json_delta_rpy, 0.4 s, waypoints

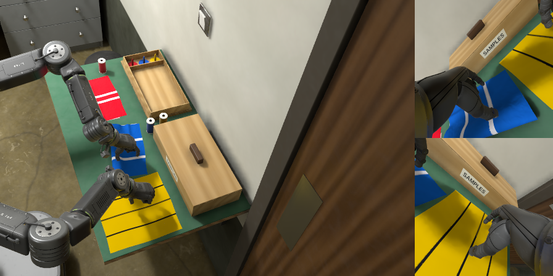R 578 -168 47, 0 0 -100, 99 10 0, 40, tips 13 3 105, 13 75 105, 6 37 63, -8 34 55, -18 33 50. L 559 20 47, 0 0 -100, -100 -10 0, 39, tips 13 -4 105, 13 -74 106, 5 -36 63, -8 -34 55, -18 -33 50. Base. Camera 455 -907 1335, 25 58 -78, 96 -27 11

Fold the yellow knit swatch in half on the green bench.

{"right": {"position": {"x": -7.6, "y": -101.7, "z": -6.0}, "rotation": {"roll": 0.0, "pitch": -0.1, "yaw": 1.9}, "grip": 0.48, "thumb": {"thumb_x": 0.1, "thumb_y": 0.5, "thumb_z": -0.7}, "index": {"index_x": 0.0, "index_y": 0.2, "index_z": 0.0}, "middle": {"middle_x": 0.0, "middle_y": 0.1, "middle_z": -1.2}, "ring": {"ring_x": 0.1, "ring_y": -0.3, "ring_z": 0.4}, "little": {"little_x": 0.4, "little_y": 0.2, "little_z": -0.3}}, "left": {"position": {"x": -16.2, "y": -95.2, "z": -4.0}, "rotation": {"roll": 0.0, "pitch": -0.1, "yaw": 2.1}, "thumb": {"thumb_x": 0.1, "thumb_y": -0.1, "thumb_z": 0.0}, "index": {"index_x": 0.0, "index_y": -0.2, "index_z": 0.0}, "middle": {"middle_x": 0.0, "middle_y": 0.0, "middle_z": -0.4}, "ring": {"ring_x": 0.0, "ring_y": 0.0, "ring_z": -0.8}, "little": {"little_x": 0.3, "little_y": 0.0, "little_z": -0.8}}, "base": {"forward": -0.1, "left": 0.3, "turn_left": 0.0}}
